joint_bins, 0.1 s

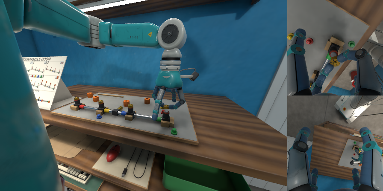R joints 123 34 -79 77 123 -98 -18, 418 -21 360, 0 0 -100, 0 100 0, 126, tips 0 -73 123, 72 0 123, 0 72 123, -72 0 123. L joints 75 64 -73 118 -92 84 -9, 403 235 84, 0 1 -100, 19 -98 -1, 16, tips 0 15 111, 80 0 120, 0 -14 111, -79 0 120. Torso joints 417. Base. Head 47 19. Camera 141 68 231, 64 69 -33, 73 -68 0

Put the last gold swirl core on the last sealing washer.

127 128 128 129 128 129 128 255 128 128 128 128 128 128 128 128 128 128 128 128 127 127 127 126 126 127 127 2 128 128 128 128 128 128 128 128 128 128 128 128 130 128 128 128 128 128
